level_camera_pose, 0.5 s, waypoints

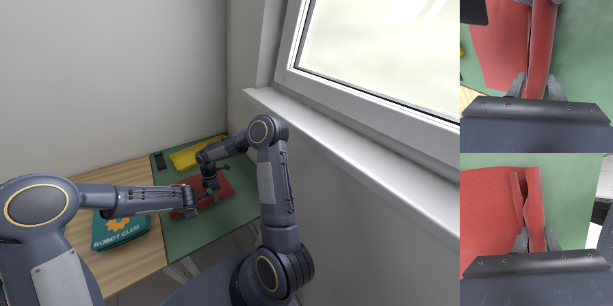R -72 666 397, 14 94 -31, 39 -34 -85, 32. L -181 656 338, -16 93 34, 39 38 -84, 44. Base. Camera 692, 0 68 73, 100 0 0
R482666349514594469539466415032 L455664335484593534539538416044 B500500500

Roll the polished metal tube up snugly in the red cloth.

R482667350521587455536450421047 L455666335485593533539536415026
